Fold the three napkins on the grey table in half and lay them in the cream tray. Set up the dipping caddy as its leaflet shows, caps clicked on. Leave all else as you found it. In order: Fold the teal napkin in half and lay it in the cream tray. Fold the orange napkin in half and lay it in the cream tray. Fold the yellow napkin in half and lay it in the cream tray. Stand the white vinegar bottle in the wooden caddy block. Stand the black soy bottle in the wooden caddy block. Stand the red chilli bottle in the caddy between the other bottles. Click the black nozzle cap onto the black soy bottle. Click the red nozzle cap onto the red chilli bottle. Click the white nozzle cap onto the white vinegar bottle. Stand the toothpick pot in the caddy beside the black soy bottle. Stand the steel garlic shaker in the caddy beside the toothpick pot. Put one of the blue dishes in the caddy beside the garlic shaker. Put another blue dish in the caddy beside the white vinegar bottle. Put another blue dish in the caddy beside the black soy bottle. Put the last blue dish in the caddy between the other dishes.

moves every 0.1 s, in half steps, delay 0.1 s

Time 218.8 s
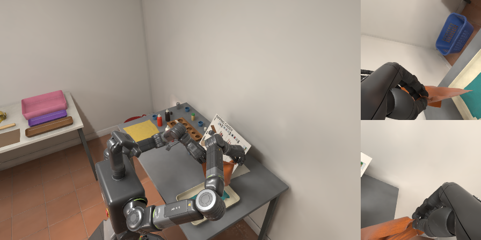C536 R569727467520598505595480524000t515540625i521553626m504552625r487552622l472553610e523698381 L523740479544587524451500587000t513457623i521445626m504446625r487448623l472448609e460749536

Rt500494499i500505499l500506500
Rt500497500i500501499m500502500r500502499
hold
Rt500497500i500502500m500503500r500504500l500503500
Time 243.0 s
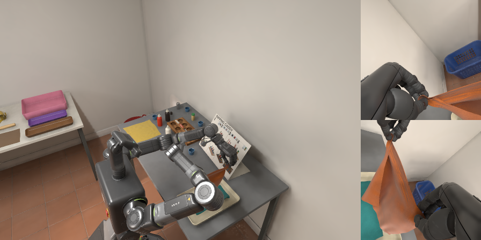C536 R514748452504600499596496473000t517548620i521560626m504554624r487552621l473554609e522697389 L562749478516597484429523566000t514457623i521445626m504446625r487450622l472448609e470740521

R507484503502482498500e487480476 L491496514
R513478503501476496500e488482466 L487494517
R519472504501472496500e485480458 L483492518
R523468503501468496500e483480452 L481492516
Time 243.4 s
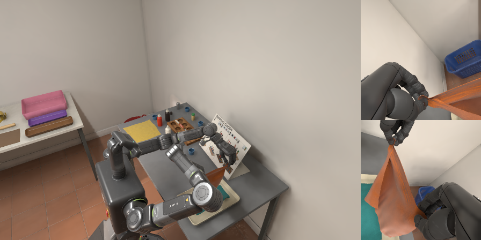C536 R516746452505600500598495483000t517547620i521559626m504554623r487552621l473554609e520693385 L561748480517597485429523566000t514457623i521445626m504446625r487450622l472448609e470740522

R524466505503464495500e483484449 L479494517
R526466507503464493500e489494449 L479492517
R526468507503464493500 L477494517
R526466507503466493500 L479492517
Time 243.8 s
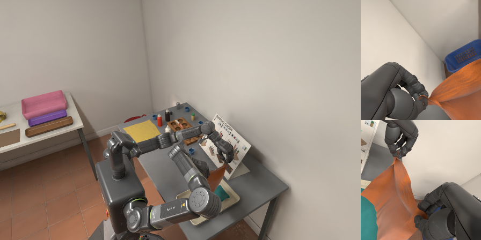C536 R521740453508600502600492505000t517547621i521558625m504554623r487552621l473554609e516690376 L558747483517597485428523566000t514457623i520445626m504446625r487450622l472448609e467741526

R526466507503466493500 L479494517500500502500
R526466507501466494500 L479492517
R526466505501464496500 L480492519
R526466505501464496500 L479492517
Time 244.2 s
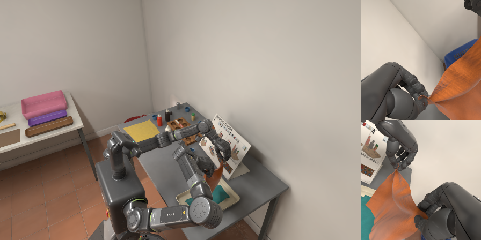C536 R527734454511599505595488527000t516547621i521558625m504554623r487552621l473554609e517693368 L555747487516597485428522566000t514457623i520445626m504446625r487450622l472448609e465742530

R526466505503466493500 L480494519
R524468507503468493500 L479494517
R522470505503470495500 L481494516
R517474504501474496500 L483494514
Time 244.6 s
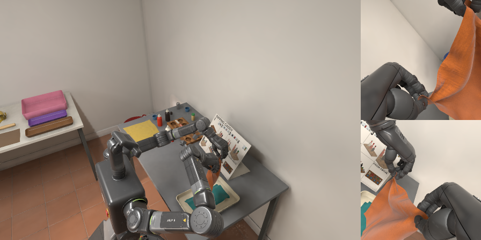C536 R532728455513599508586485548000t516547621i521558625m504554623r487552621l473554609e517698362 L551746490516597485428522566000t514457623i520445626m504446625r487450622l472448609e463743533

R515478503501478496500 L486494511
R509484504502484498500 L489496506
R505490503500490500500 L491496504
R500494502500496500500 Lt502492497i500507497m500502499r500498500l500498500
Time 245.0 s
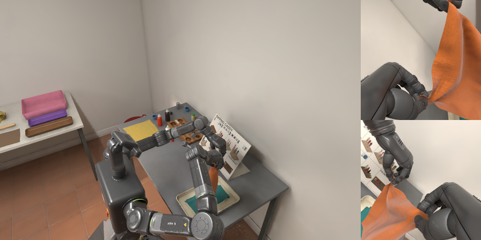C536 R536724456514598511577483561000t516547621i521558625m504554623r487552621l473554609e518701359 L549745492516597485428522566000t514457623i520445626m504446625r487450622l472448609e462743535

R498496500 Lt502501500i500501499m500498500r500494500l499494500
Lt501507502i500497500m500496501r500492500l501494500
Lt501508502i500497500r500493500l500494500
Lt501507501m500498500l500495500
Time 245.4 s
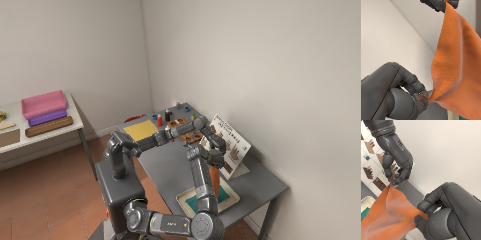C536 R536724456513598511576483562000t516547621i521558625m504554623r487552621l473554609e518701359 L549745493516598485428522566000t515459623i521444625m504444625r487445622l472444609e461744535

R496498501 Lt500504500i500498500m500498500r500497500l500496500
Lt500505500i500496500m500496500r500496500l500495500
Ll500496500
hold
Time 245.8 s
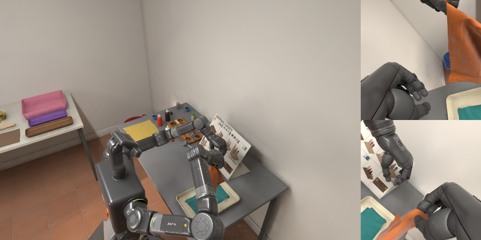C536 R536724456513598511576483562000t516547621i521558625m504554623r487552621l473554609e518701359 L549745492516598485428522566011t515466624i521441625m504440625r487440622l473438609e461744535

Li500498500m500498500r500498500l500498500
Lt500504500i500495500m500495500r500495500l500496500
Lm500496500r500496500l500496500
Li500497500
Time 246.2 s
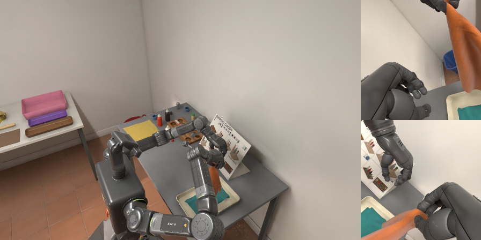C536 R536724456513598511576483562000t516547621i521558625m504554623r487552621l473554609e518701359 L549745492516598485428522566018t515470624i521437625m504436625r487436622l472434609e461744535

hold
hold
Lt500502500i500498500m500498500r500498500l500498500
Lt500504500i500496500m500496500r500496500l500496500
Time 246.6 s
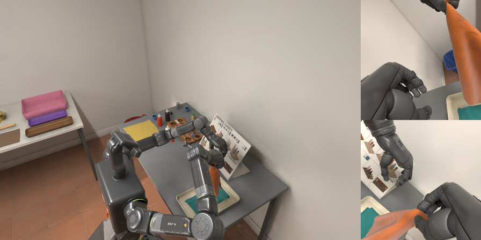C536 R536724456513598511576483562000t516547621i521558625m504554623r487552621l473554609e518701359 L549745492516598485428522566024t515472624i521434625m504434626r487433622l472431609e461744535

hold
hold
hold
hold
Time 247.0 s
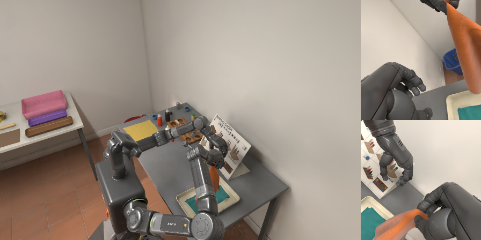C536 R536724456513598511576483562000t516547621i521558625m504554623r487552621l473554609e518701359 L549745492516598485428522566031t515476624i521430625m504430626r487430622l472428609e461744535

hold
hold
hold
hold
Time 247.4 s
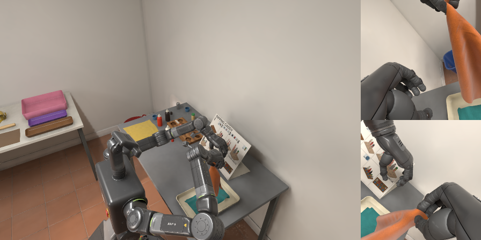C536 R536724456513598511576483562000t516547621i521558625m504554623r487552621l473554609e518701359 L549745492516598485428522566031t515476624i521430625m504430626r487429622l472428609e461744535

hold
hold
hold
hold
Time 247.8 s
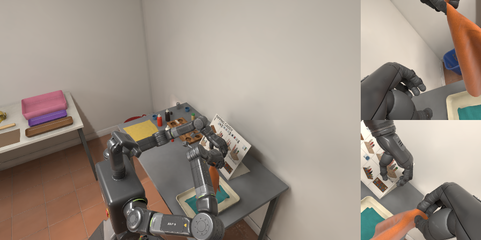C536 R536724456513598511576483562000t516547621i521558625m504554623r487552621l473554609e518701359 L549745492516598485428522566031t515476624i521430625m504430626r487429622l472428609e461744535

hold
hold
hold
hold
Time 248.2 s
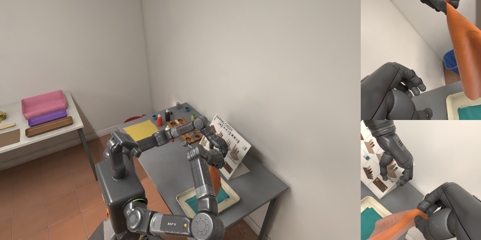C536 R536724456513598511576483562000t516547621i521558625m504554623r487552621l473554609e518701359 L549745492516598485428522566031t515476624i521430625m504430626r487429622l472428609e461744535

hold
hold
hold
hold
